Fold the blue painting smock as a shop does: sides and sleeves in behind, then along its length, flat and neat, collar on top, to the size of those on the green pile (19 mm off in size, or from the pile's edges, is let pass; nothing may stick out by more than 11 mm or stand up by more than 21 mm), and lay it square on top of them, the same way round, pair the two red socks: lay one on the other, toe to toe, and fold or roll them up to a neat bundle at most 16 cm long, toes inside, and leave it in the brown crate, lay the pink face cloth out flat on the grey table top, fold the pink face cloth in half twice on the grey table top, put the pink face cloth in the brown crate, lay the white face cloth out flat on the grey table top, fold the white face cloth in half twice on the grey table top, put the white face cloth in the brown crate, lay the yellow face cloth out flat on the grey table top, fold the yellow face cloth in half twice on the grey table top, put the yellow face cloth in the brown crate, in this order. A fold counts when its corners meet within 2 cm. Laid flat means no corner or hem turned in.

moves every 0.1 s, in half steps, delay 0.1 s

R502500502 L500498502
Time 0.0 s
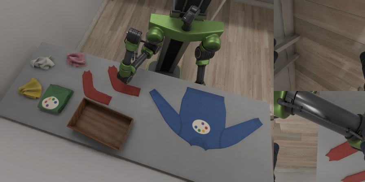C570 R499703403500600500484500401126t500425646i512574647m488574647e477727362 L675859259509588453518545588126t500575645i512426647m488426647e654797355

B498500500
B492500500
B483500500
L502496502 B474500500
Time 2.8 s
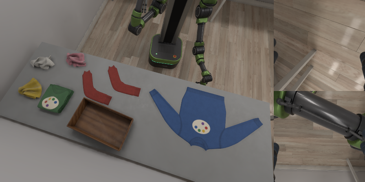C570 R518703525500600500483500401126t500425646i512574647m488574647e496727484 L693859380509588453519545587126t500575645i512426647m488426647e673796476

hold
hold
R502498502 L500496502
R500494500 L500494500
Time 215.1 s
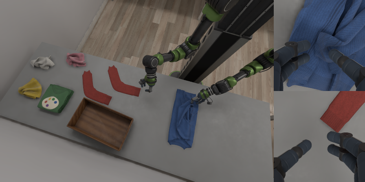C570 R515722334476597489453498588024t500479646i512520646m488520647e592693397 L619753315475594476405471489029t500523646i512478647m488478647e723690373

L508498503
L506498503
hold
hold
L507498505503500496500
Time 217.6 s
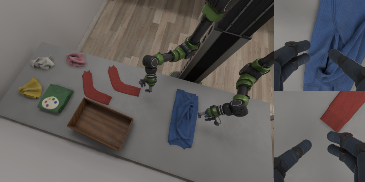C570 R515722334476597489453498588024t500479646i512520646m488520647e592693397 L618727277489598486402492518029t500523645i512478647m488478647e692692348

L499486469498506498500
L501496494
hold
hold
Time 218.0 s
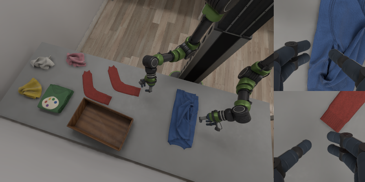C570 R515722334476597489453498588024t500479646i512520646m488520647e592693397 L617726272490598486402493520029t500523645i512478647m488478647e690691345

hold
hold
hold
L502500500
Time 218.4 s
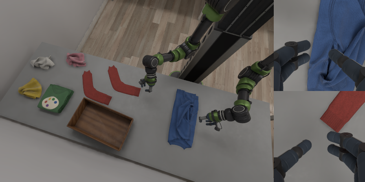C570 R515722334476597489453498588024t500479646i512520646m488520647e592693397 L617726273490598486402493520029t500523645i512478647m488478647e690691345

L502500502
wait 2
L482510501504502499500t500508500i500492500m500492500
L461522501507506495500t500517500i500483500m500483500
L445530503510506492500
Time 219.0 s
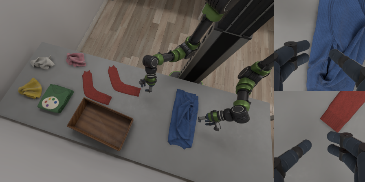C570 R515722334476597489453498588024t500479646i512520646m488520647e592693397 L615727273491599487402493521035t500527646i512475647m488475647e689691344

L442534504510508492500
L443534502512506492500
L445532503512508492500
L445530503512506492500
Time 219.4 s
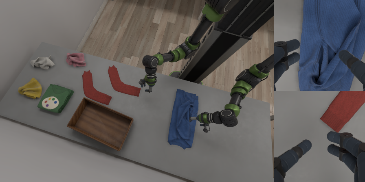C570 R515722334476597489453498588024t500479646i512520646m488520647e592693397 L605734273496600494403497525061t500540645i512461647m488461647e682688338

L446536505510506492500
L450554508
L458572509502502498500
L474570508
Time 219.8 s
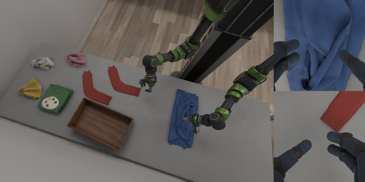C570 R515722334476597489453498588024t500479646i512520646m488520647e592693397 L595742274501600500404501528062t500540645i512461647m488461647e673684331

L489556506
L500544502
L504540503
L504532501
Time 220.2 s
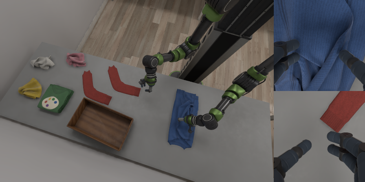C570 R515722334476597489453498588024t500479646i512520646m488520647e592693397 L592753275501600500404501528062t500540645i512461647m488461647e670682330

L502524500
L502514500
L502504500
L502482500
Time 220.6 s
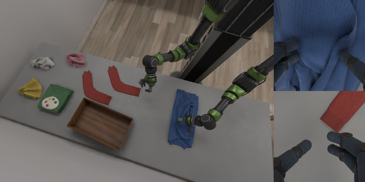C570 R515722334476597489453498588024t500479646i512520646m488520647e592693397 L592757275501600500404500528062t500540645i512461647m488461647e669682329

L502462500
L502450500
L505450507
L512464526
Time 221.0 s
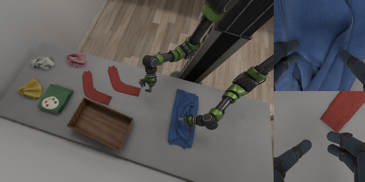C570 R515722334476597489453498588024t500479646i512520646m488520647e592693397 L592751274500600500404500528062t500540645i512461647m488461647e670683330

L522482550
L527494566
L529500570
L520514548
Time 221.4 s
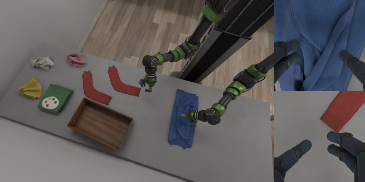C570 R515722334476597489453498588024t500479646i512520646m488520647e592693397 L596747285500600500404500528062t500540645i512461647m488461647e677687338

L510528524
L503538507
L502540500
L502534500
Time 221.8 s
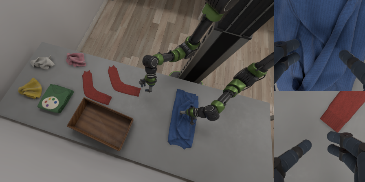C570 R515722334476597489453498588024t500479646i512520646m488520647e592693397 L597754287501600500404500528062t500540645i512461647m488461647e678688340

L502524500
L502512502
L502502502
L502482500
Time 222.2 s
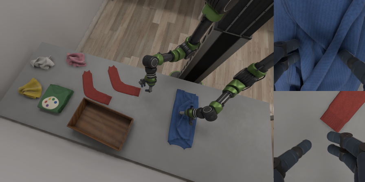C570 R515722334476597489453498588024t500479646i512520646m488520647e592693397 L597757288501600500404500528062t500540645i512461647m488461647e678688340

L502464500
L502450500
L508446501
L530438501495498503500
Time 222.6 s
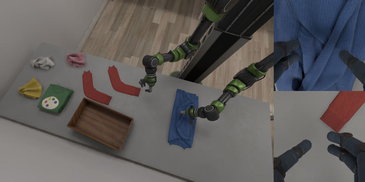C570 R515722334476597489453498588024t500479646i512520646m488520647e592693397 L597751287500600500404500528062t500540645i512461647m488461647e678688340

L555430501493496507500
L573424502490496508500
L575426503491496507500
L553450501493496505500
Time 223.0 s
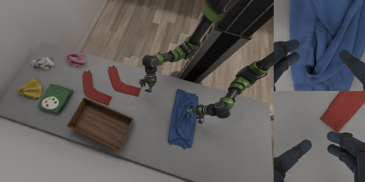C570 R515722334476597489453498588024t500479646i512520646m488520647e592693397 L606738287496600495404498526062t500540645i512461647m488461647e685691345

L526476500
hold
hold
hold
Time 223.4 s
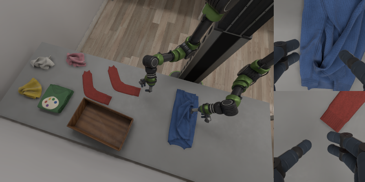C570 R515722334476597489453498588024t500479646i512520646m488520647e592693397 L611734287495600493403497525062t500540645i512461647m488461647e690692349

B501499500
B505493504
B514481510
R496502499 B523469516
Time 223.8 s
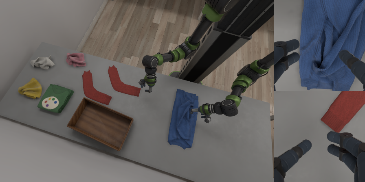C570 R514721333476596489452498588024t500479646i512520646m488520647e590693396 L610733287494600493403496524062t500540645i512461647m488461647e689692349

B529461519
B531458520
B529461519
B522470515
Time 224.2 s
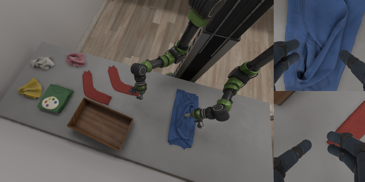C570 R496722318477597488447498585024t500479646i512520646m488520647e572693387 L595734278496600493402497518062t500540645i512461647m488461647e673692345

B512483509
hold
hold
hold
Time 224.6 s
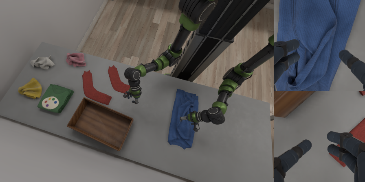C570 R492721313477597487445498583024t500479646i512520646m488520647e563693383 L592734275495600492401497516062t500540645i512461647m488461647e665692344

hold
hold
hold
hold
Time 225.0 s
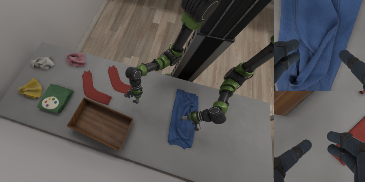C570 R491722313477597487445498583024t500479646i512520646m488520647e562693382 L591734275496600493401497516062t500540645i512461647m488461647e665692343

hold
hold
hold
hold
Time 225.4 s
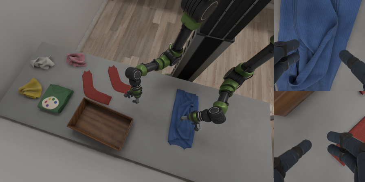C570 R492722313477597487445498583024t500479646i512520646m488520647e562693382 L591734275495600492401497516062t500540645i512461647m488461647e664692343

hold
R533502473500488498500 L509496483500506498500t500492500i500508500m500508500
R564502446503478496500 L518494469502512498500t500488500i500512500m500512500
R588504426505470495500 L524492455504516499500t500488500i500512500m500512500
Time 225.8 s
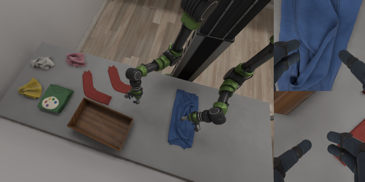C570 R496722309479597486440498580024t500479646i512520646m488520647e562693382 L592733272496600493402498519051t500535646i512466647m488466647e663691341

R593504421505468495500 L524492453505518497500t500488500i500512500m500512500
R593504421503466494500 L522492453503518496500t500497499i500502499m500502499
R593504423503466494500 L522492453503518496500t500489497i500509498m500509498
R591504422503466492500 L522492453503518496500t500496500i500505500m500505500
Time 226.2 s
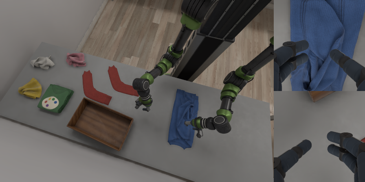C570 R511723296484598486427498568024t500479646i512520646m488520647e561693379 L596732265497600495404498529034t500526645i512475646m488475646e661690335

R591504422503468492500 L522490453505518497500t500491498i500507499m500507499
R591504422503468492500 L524492453505518497500t500501501i500500501m500500501
R593504423503468492500 L522492453505518497500t500496499i500503499m500503499
R593504423503466492500 L524492453503518496500t500489497i500509498m500509498
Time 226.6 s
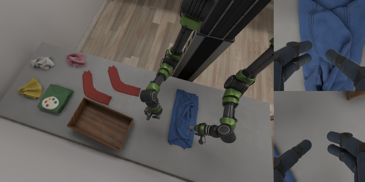C570 R527724282490599486415499552024t500479646i512520646m488520647e560692372 L600731256498600498408499539022t500519644i512480646m488480646e658687327

R591506422503466494500 L520492455503518496500t500499500i500501500m500501500
R580512423505466495500 L511498457502516498500t500505502i500498501m500498501
R570518423507466497500 L501506460500512498500
R564524424509466497500 L495510461500510500500
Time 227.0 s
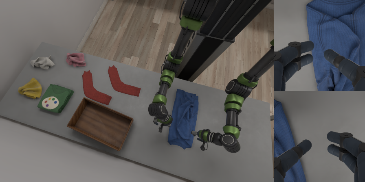C570 R544727266497599489405500530024t500479646i512520646m488520647e558688358 L602731247500600500413500550021t500519645i512482646m488482646e655682316

R564524424511466498500 L493512460500510500500
R564524424511466498500 L491512460500512500500
R564524424511466498500 L491512460498512500500
R562526423510464500500 L493512460498512500500
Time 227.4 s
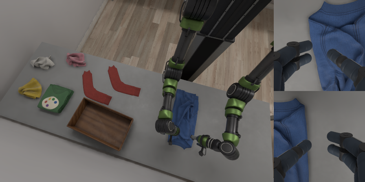C570 R554731254499600495401500512024t500479646i512520646m488520647e558683345 L601733240500600501416500555023t500521645i512481646m488481646e653679310

R559524429508466499500 L494510464500510500500
R541514452504478499500 L496506477
R522504479502490498500
hold
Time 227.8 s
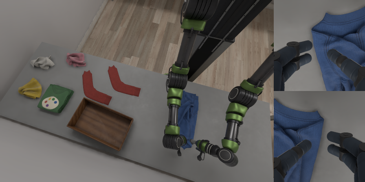C570 R563735242500600500400500494024t500479646i512520646m488520647e559672328 L600735234500600501419500559023t500521645i512481646m488481646e650673303

hold
hold
hold
hold
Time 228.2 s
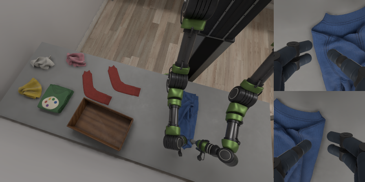C570 R563735243500600500400500494024t500479646i512520646m488520647e559671327 L600735234500600500419500559023t500521645i512481646m488481646e650673302

R500504500 L500504500
R500516502e499514496 L500516502e499514496
R500532502e499532496 L500532502e499534496
R499546504e499548496 L501546504e498548498
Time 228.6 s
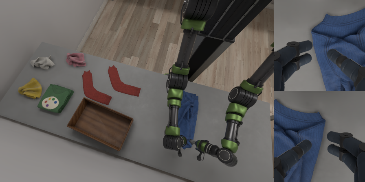C570 R563738242500600500400500494024t500479646i512520646m488520647e559673327 L600738234500600500419500559023t500521645i512481646m488481646e650676302

R500546502e499548496 L502546502e498548498
R502536502e499536496 L502538502e499538496
R502520502
hold
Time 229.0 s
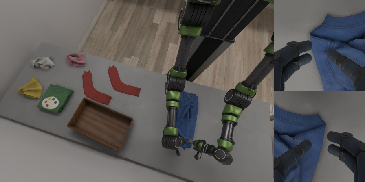C570 R563745242500600500400500494024t500479646i512520646m488520647e559680327 L600745234500600500419500559023t500521645i512481646m488481646e650682302

hold
hold
hold
hold
R501516506500504500500 L506518503498496500500
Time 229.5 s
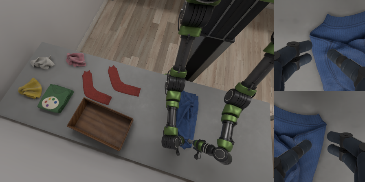C570 R563746242500600500400500494024t500479646i512520646m488520647e559681327 L600745234500600500419500559023t500521645i512481646m488481646e650683302

R500534510500510500500 L510536504498492502500
R500550514500512500500 L515550507500488502500
R500550514498512502500 L513548504500488502500
R500540510498510502500 L510540504
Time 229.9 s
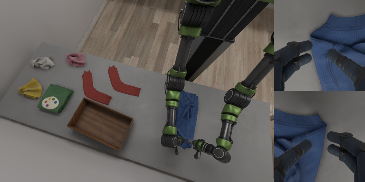C570 R563751243500600501400500498024t500479646i512520646m488520647e559682328 L601751235500600500417500556023t500521645i512481646m488481646e651684304

R501528506 L506528503498496500500
R501520504 L502520502
R502518502 L502518502
R500516502 L502516502
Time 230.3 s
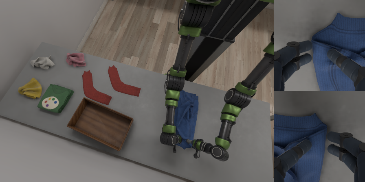C570 R563757245500600500400500503024t500479646i512520646m488520647e559683329 L602757235500600499415500553023t500521645i512481646m488481646e652685304

R500516502 L502516502
hold
R502504502 L500504502
hold
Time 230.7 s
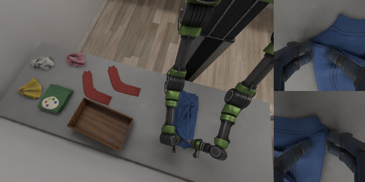C570 R563760244500600500400500503024t500479646i512520646m488520647e559682328 L602760235500600499415500553023t500521645i512481646m488481646e651684303

hold
R502502502t500504500i500496500m500495500 L499502504t500497500i500503500m500503500
R506502503t500505500 L497502506t500496500i500504500m500504500
R508502503i500496500m500495500 L495502507
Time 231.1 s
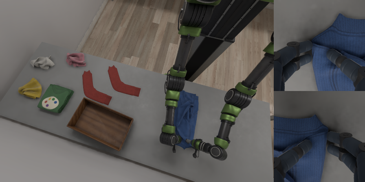C570 R564760244500600500400500503021t500481645i512519646m488518647e559682328 L602760235500600499415500553021t500519645i512482646m488482646e651684303

R508502501t500505500i500495500m500495500 L495502507t500496500i500504500m500504500
R508502501t500505500m500495500 L495502507t500496500i500504500m500504500
R508502503i500495500m500495500 L495500507t500497501
R508502503t500504500i500495500m500494500 L493500507t500497501i500504500m500504500
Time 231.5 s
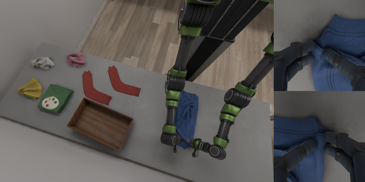C570 R565760244500600500400500503010t500487645i512514647m488513647e560682328 L601760236500600499415500553011t500514645i512486646m488486646e651684304

R508502503t500504500i500495500m500494500 L493502507t500497501i500504500m500504500
R508502501t500504501i500495500m500494500 L493502507t500496500i500505500m500504500
R508502503t500504500i500494499m500494499 L495502507t500496500i500505500m500505500
Rt500505500i500493499m500493499 Lt500496501i500505500m500505500
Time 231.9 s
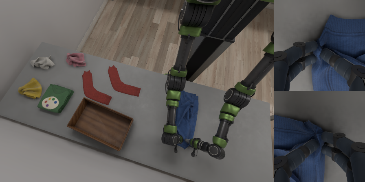C570 R566760244500600499400500503002t500490646i512511647m488509648e560683328 L600760236500600499415500553003t500509645i512489647m488490647e651684304

Rt500501500i500493499m500492499 Li500506500m500505500
Ri500493499m500497499 Lt500496500i500507499m500506499
Rt500506498i500494498m500492497 Lt500501500i500508499m500508499
Rt500517492i500487493m500485492 Li500509498m500506498
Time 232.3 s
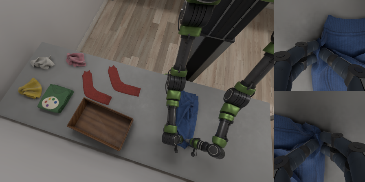C570 R566759244500600499400500503001t500490646i512509648m488508649e561683328 L599760237500600499415500553000t500508646i512491649m488491648e650685304

R502504502t500525486i500480489m500478488 Lt500493497i500508496m500507497
Rt500528484i500478488m500475487 Lt500482492i500515493m500514493
Rt500527484 Lt500473485i500521488m500520489
Lt500472484i500522488m500522488
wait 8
R501494504 L502492502
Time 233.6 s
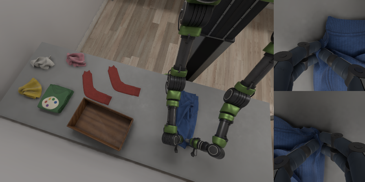C570 R567760244500600499400500503000t500492646i512508647m488507648e561683328 L599760237500600499415500553000t500507645i512494647m488493647e650685304

R501484506 L503482505
R503476507 L503474505
R503468509 L503470505
R504460513494498501500 L505460509493500503500
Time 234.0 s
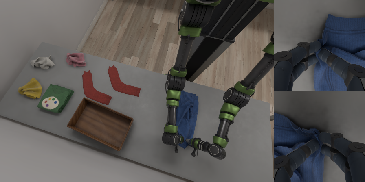C570 R567757245500600500400500503000t500492646i512508647m488507648e561684330 L599757237500600499415500553000t500506645i512494647m488493647e651686305

R506450515485500504500 L506450515485500504500
R507446519481500507500 L506446521481500507500
R506442521479500506500 L506444523479500506500
R507442528474500508500 L509442528474500508500
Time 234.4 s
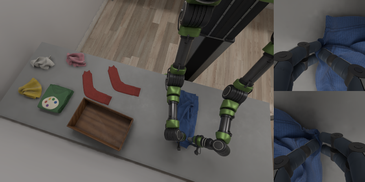C570 R567748247497600491400497503000t500492646i512508647m488507648e562689337 L600748239497600491415502553000t500506645i512494647m488493647e654690312

R508440534468500509500 L511440532468500509500
R510440538463500512500 L514438537464500510500
R509438540463500512500 L514438539463500512500
R511446542463500512500 L513446541465500512500
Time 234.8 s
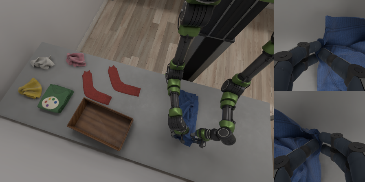C570 R569738252492595471400492504000t500492646i512508647m488507648e565697352 L602738244492595471415508552000t500506645i512494647m488493647e659697325

R513454541466500510500 L513456541466500510500
R513462541468500509500 L513462541468500511500
R511464541468500509500 L513462541468500511500
R511464542468500509500 L513462543468500511500
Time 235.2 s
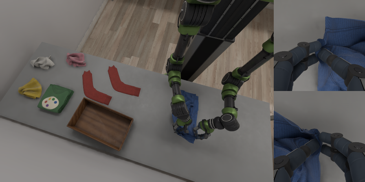C570 R571728260485585450401487506000t500492645i512508647m488507648e568702372 L604728252484585450414513549000t500506645i512494647m488493647e668703344

R511464542470500509500 L513464541470500509500
R509474530479500506500 L511476528479500506500
R506486515489500504500
hold
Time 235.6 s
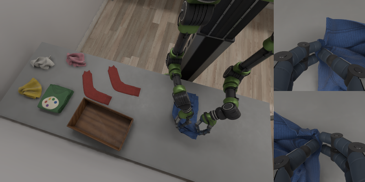C570 R572723265482577438402484508000t500492645i512508647m488508648e568703383 L606723257481576438413516547000t500506645i512494647m488493647e674703354

hold
hold
hold
B495500500
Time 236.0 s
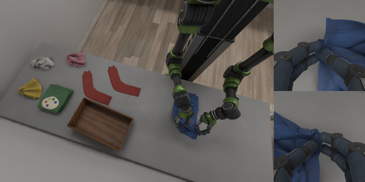C570 R572723265482576438402483508000t500492645i512508647m488508648e568703383 L606724256481576438413516547000t500506645i512494647m488493647e674703354

B484500500
R501498504 L501496506 B470500500
B457500500
B447500499
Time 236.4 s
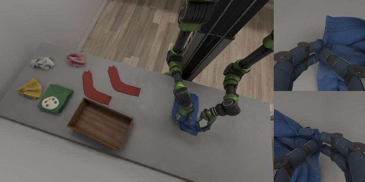C570 R575724275482577438402483508000t500492645i512508647m488508648e572703395 L609724267481577439413516547000t500506645i512494647m488493647e677703366

B442500499
B441500499
B444500500
B450500500
